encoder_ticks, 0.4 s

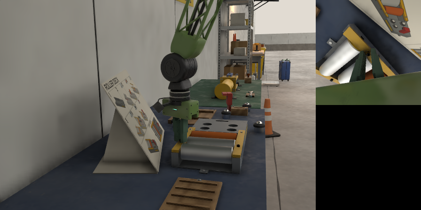R joints -13 43 113 -1 25 103, 777 170 56, 0 0 -100, 100 3 0, 15. Torso joints 694. Base. Camera 130 893 384, 70 -68 -21, -70 -71 -3
1895,2537,3329,2041,2327,3215,15,694,0,0,2048

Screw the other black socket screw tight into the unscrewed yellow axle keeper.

1895,2536,3330,2040,2325,2788,15,694,0,0,2048
